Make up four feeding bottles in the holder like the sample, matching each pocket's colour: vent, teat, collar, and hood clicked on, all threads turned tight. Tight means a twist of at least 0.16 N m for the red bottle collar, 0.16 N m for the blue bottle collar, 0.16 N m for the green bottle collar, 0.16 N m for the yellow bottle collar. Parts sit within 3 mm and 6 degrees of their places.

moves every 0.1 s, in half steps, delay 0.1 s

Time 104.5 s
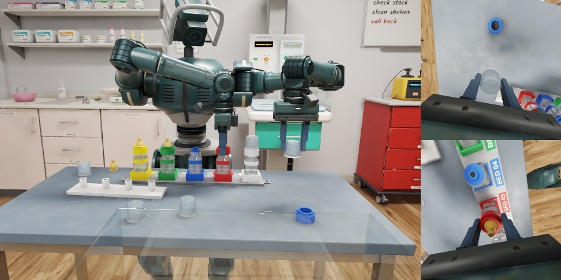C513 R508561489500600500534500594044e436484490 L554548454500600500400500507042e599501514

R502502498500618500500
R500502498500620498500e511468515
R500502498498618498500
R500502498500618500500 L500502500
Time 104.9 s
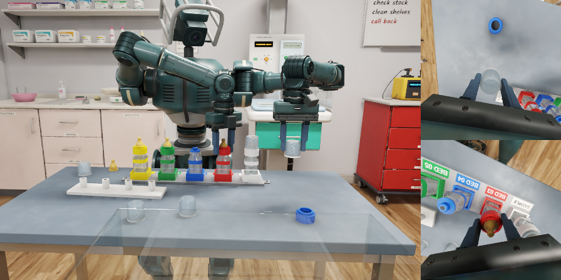C513 R508561489500600501594500533044e438478493 L554548454500600500400500507042e599501514

R502502498500618500500
R500502498498618500500
R500502500498620500500
R500502498500618498500
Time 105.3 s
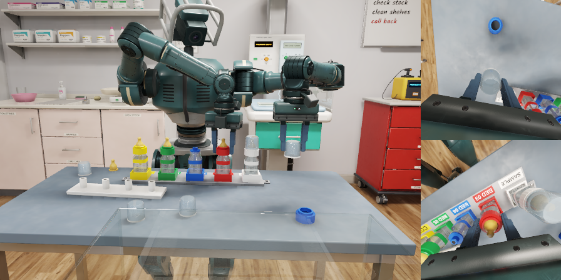C513 R508561489500600500585501448044e442472497 L554549454500600500400500507042e599501514

R500502498500610500500
R500500498498568500500
R500500498498524500500
hold
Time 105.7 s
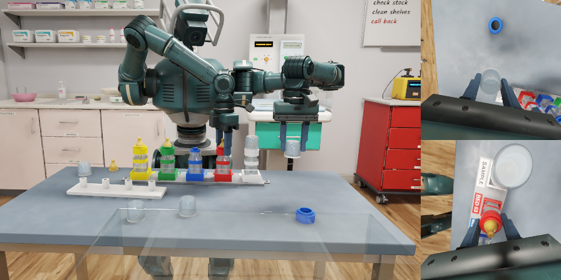C513 R508561489500600500537500407044e444468500 L554549454500600500400500507042e599501514

hold
R500500498498500500510
hold
hold
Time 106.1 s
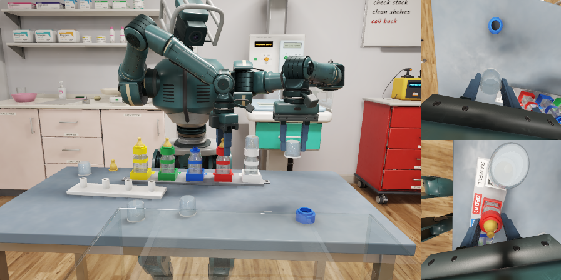C513 R508561488500600500537500407051e444468500 L554549454500600500400500507042e599501514

R500500502500500500500
R500500502500492500500
R500500500500454500500
R500502500500414500500
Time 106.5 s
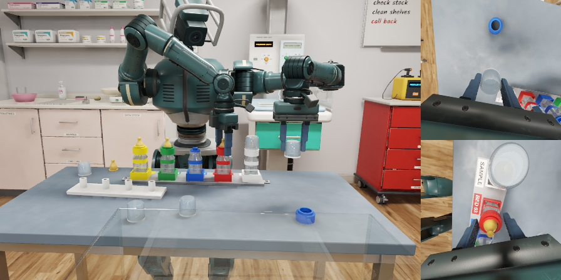C513 R508561488500600500543500410054e444469499 L554549454500600500400500507042e599501514

R500502500500396500500
R500500500500394500500
R500500500500394500500
R500500500498392500500
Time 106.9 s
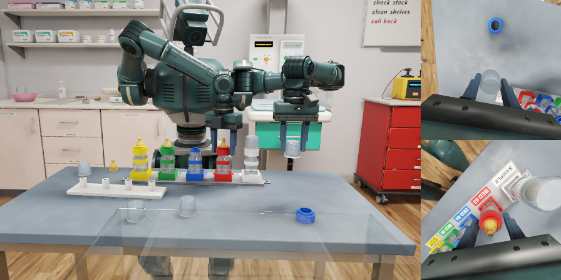C513 R508561489500600500594500465054e440475494 L554549454500600500400500507042e599501514

R500500500498392500500
R500500502500392502500
R500500500500392500500
R500500498500392500500
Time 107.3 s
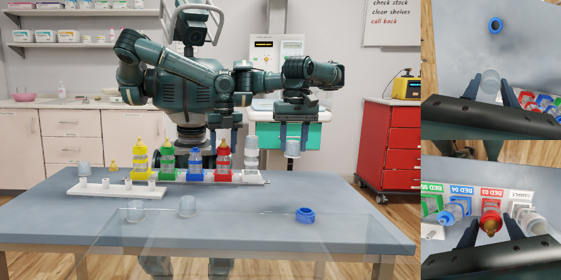C513 R508561489500600500589500545054e437481491 L554549454500600500400500507042e599501514

R500500500500392500500
R500500500498392500500
R500500500498392500500e495518493
R500500500500394500500
